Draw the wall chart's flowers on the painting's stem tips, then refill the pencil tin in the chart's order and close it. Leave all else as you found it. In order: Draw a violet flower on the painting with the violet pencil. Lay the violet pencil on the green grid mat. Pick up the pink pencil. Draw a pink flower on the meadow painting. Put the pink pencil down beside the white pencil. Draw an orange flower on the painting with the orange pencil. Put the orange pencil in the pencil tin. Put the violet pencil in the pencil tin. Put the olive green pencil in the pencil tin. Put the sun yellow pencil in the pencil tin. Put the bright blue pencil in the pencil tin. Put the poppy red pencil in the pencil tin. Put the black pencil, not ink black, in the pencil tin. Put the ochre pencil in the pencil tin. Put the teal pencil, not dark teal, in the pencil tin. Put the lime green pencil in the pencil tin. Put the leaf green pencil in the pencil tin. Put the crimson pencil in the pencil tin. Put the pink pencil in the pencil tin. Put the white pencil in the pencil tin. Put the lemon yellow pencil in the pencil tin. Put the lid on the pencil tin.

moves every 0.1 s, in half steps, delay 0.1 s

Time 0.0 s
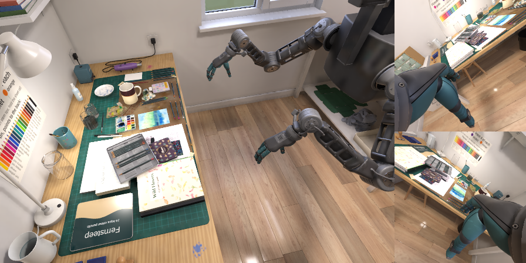C548 R525673507499600500402499480096t515488623i521606624m504606625r487607622e607681552 L570687383499600500598501520096t515512623i521394624m504394625r487393622e665684353

hold
Rm500498500
Ri498500500m500481499r500489501
Ri496500500m500456485r500458494
Ri495500500m502446462r502437467
Rm502461457r503451448
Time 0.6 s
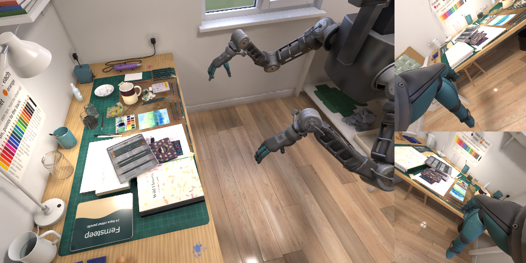C548 R525673507499600500402499480076t515488623i517605624m505552598r489549601e607681552 L570687383499600500598501520096t515512623i521394624m504394625r487393622e665684353

Ri498500500m502484470r502480459
Rr501497480
Rm500499494r500499493
Rm500500496r500500495
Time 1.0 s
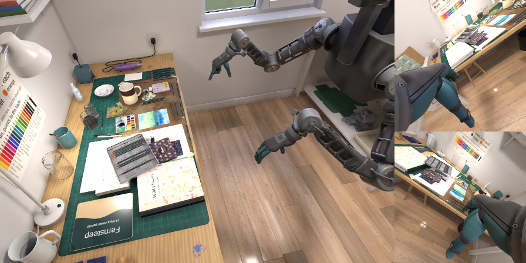C548 R525673507499600500402499480072t515488623i515605624m506544577r490540569e607681552 L570687383499600500598501520096t515512623i521394624m504394625r487393622e665684353

Rm500500497 Lt507496501i500497499m500499500
Lt537474501i501491496m500491499r500496499
Lt557443487i503475486m500478495r499487495
Lt549419466i505470479m500462483r497472485
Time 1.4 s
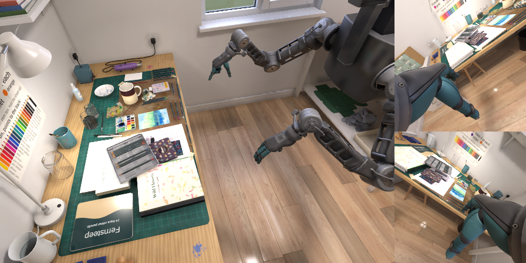C548 R525673507499600500402499480072t515488623i515606624m506544574r490540566e607681552 L570687383499600500598501520088t554487623i522384620m504383624r487388620e665684353

Lt509414454i504473478m500465480r496470480
Lt485441465i503485485m501479484
Lt479471484m501492492r498490491
Lt487490496m500497497r499495495
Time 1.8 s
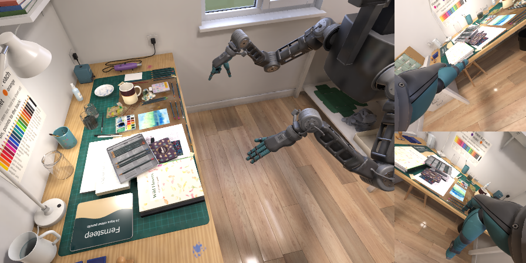C548 R525673507499600500402499480072t515488623i515606624m506544574r490540566e607681552 L570687383499600500598501520031t563401577i526360602m505349606r483357600e665684353

Lt492495498i500496495m500498497r500501501
Li498507507m500499499r501509509
Lm500504504r501510509
Li499507506m500505505r501508507
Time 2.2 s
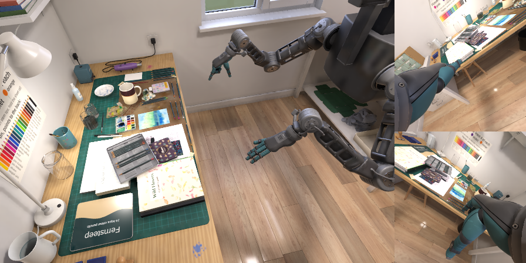C548 R525673507499600500402499480072t515488623i515606624m506544574r490540566e607681552 L570687383499600500598501520023t555396575i525366608m504350606r484365607e665684353

Li499504503m500503503r501505504
Lm500503502
Li500501501m500503502
Lm500503502
Lm500502502
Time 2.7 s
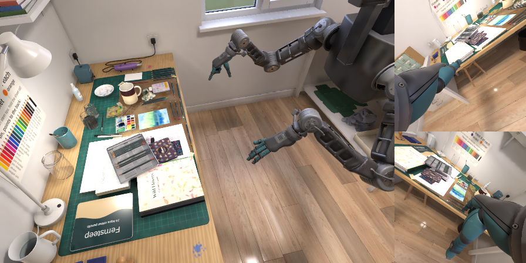C548 R525673507499600500402499480072t515488623i515606624m506544574r490540566e607681552 L570687383499600500598501520018t555396575i524370610m504355610r485368610e665684353

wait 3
B504500498
B512500495
B521500491
B528500487
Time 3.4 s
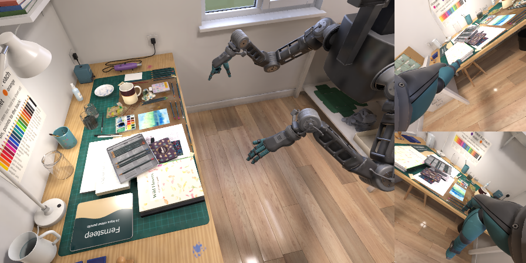C548 R523673508499600500402500481072t515488623i515606624m506544574r490540566e604681552 L567687383499600500598501519018t555396575i524370610m504356611r485368610e659684352

B536500484
B543501481
B549502479
B555503476
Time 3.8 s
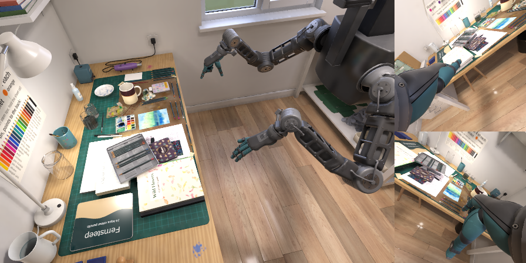C548 R507673514499600500401499487072t515488623i515606624m506544574r490540566e592681553 L543687386499600500599501513018t555396575i524370610m504356611r485368610e636684350

B560504474
B564505471
B567507470
B570509469
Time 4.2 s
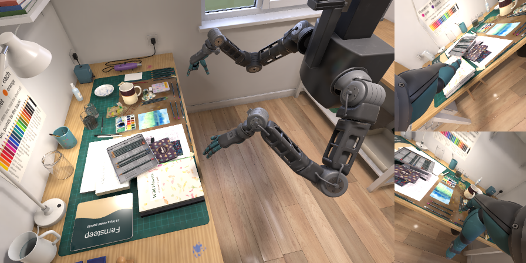C548 R488673520499600500400499494072t515488623i515606624m506544574r490540566e573681553 L515687390499600500600501506018t555396575i524370610m504356611r485368610e601684347

B572511468
B572513468
B572514468
B570515469
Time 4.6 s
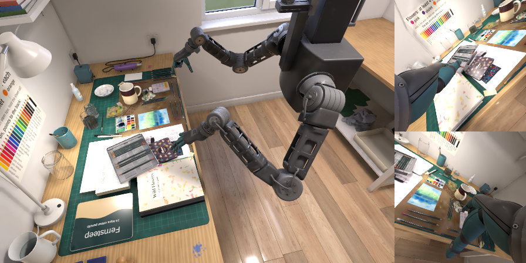C548 R464673528499600500400499503072t515488623i515606624m506544574r490540566e552681552 L479687396499600500600501497018t555396575i524370610m504356611r485368610e560684345

B567517470
B564517471
B560517472
B554518474
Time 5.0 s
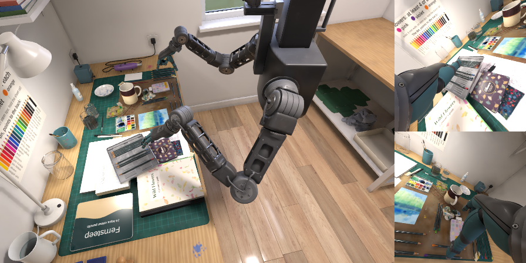C548 R440673535499600500401499513072t515488623i515606624m506544574r490540566e533681551 L442687403499600500599501487018t555396575i524370610m504356611r485368610e523684344

B549517477
B543515480
B536514483
B529512486
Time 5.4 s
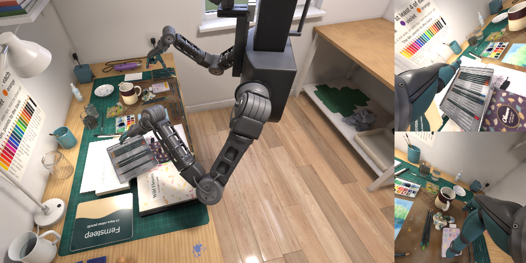C548 R427673539499600500402499519072t515488623i515606624m506544574r490540566e520681549 L422687407499600500598501481018t555396575i524370610m504356611r485368610e497684343

B522509490
B514506493
B507503496
hold
